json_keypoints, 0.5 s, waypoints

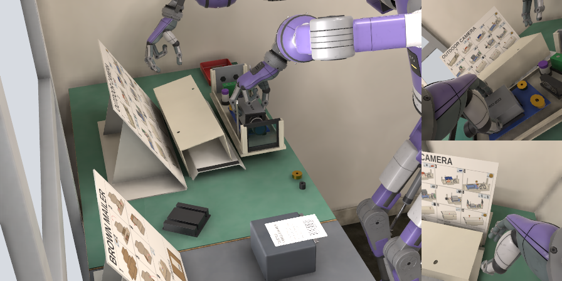R 653 -349 98, -18 42 -89, 96 -10 -24, 52, tips 15 13 124, 24 80 125, 7 81 125, -10 41 66. L 479 -67 63, 6 7 -100, -100 1 -6, 50, tips 15 -14 124, 23 -80 126, 7 -80 125, -10 -43 55. Base. Camera 900 1457 959, -17 -83 -53, -97 23 -6
{"right": {"points": [675.0, -399.4, 204.7, 618.5, -345.4, 106.7, 688.0, -352.8, 89.1], "thumb": [14.7, 13.4, 124.1], "index": [24.0, 80.4, 125.0], "middle": [6.8, 80.6, 124.7], "ring": [-9.9, 40.6, 65.8]}, "left": {"points": [472.4, -74.9, 182.7, 444.5, -66.3, 61.2, 514.5, -66.8, 65.3], "thumb": [15.0, -14.5, 124.2], "index": [23.3, -79.5, 125.6], "middle": [6.5, -79.6, 125.1], "ring": [-10.0, -43.4, 55.3]}, "base": [0.0, 0.0, 0.000]}

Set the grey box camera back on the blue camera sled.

{"right": {"points": [675.2, -399.4, 204.4, 618.5, -345.4, 106.5, 688.3, -352.8, 88.8], "thumb": [14.6, 13.3, 124.1], "index": [24.0, 80.5, 125.1], "ring": [-9.9, 40.8, 65.2]}, "left": {"points": [472.2, -74.8, 176.2, 452.7, -66.3, 54.9, 508.0, -66.7, 58.6], "thumb": [18.6, -48.5, 115.2], "index": [22.7, -65.4, 123.2], "middle": [6.8, -65.7, 121.8], "ring": [-10.0, -43.0, 55.6]}, "base": [0.0, -0.1, 0.000]}
